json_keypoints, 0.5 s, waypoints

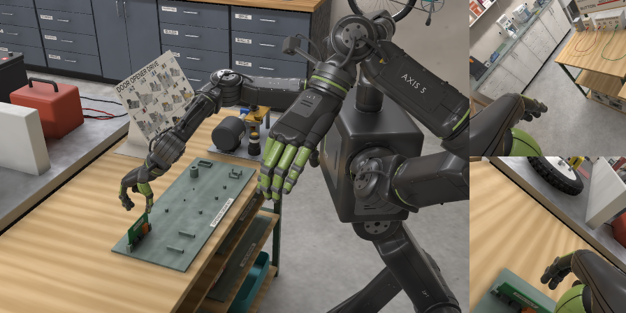R 604 -39 124, 0 1 -100, 91 -42 -1, 40, tips 15 19 125, 24 74 125, 7 74 125, -10 41 66, -21 39 59. L 272 417 507, 0 1 -100, -77 -64 0, 96, tips 15 12 123, 21 -106 124, 4 -106 125, -13 -107 122, -28 -104 102. Base. Camera 385 1085 939, -3 -86 -51, -100 5 -1
{"right": {"points": [604.8, -40.7, 243.8, 577.2, -26.6, 124.1, 631.5, -51.5, 123.6], "thumb": [14.7, 19.3, 124.7], "index": [23.8, 74.1, 125.5], "middle": [6.7, 73.9, 125.3], "ring": [-9.7, 40.6, 65.7], "little": [-21.3, 39.5, 59.3]}, "left": {"points": [271.7, 416.4, 627.3, 227.1, 379.9, 507.1, 316.2, 454.2, 507.5], "thumb": [15.0, 12.0, 123.1], "index": [21.1, -105.6, 124.2], "middle": [4.0, -106.2, 125.3], "ring": [-12.5, -106.9, 121.5], "little": [-28.1, -104.4, 102.2]}, "base": [0.0, 0.0, 0.000]}

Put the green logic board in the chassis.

{"right": {"points": [607.4, -39.6, 221.3, 589.0, -30.2, 101.3, 626.5, -47.4, 101.3], "thumb": [14.8, 28.3, 124.7], "index": [23.8, 64.4, 125.5], "middle": [6.8, 64.0, 125.5], "ring": [-9.8, 40.7, 65.9], "little": [-20.8, 39.6, 58.6]}, "left": {"points": [271.8, 416.5, 627.2, 227.3, 380.0, 507.0, 316.3, 454.3, 507.5]}, "base": [-0.1, 0.0, 0.000]}
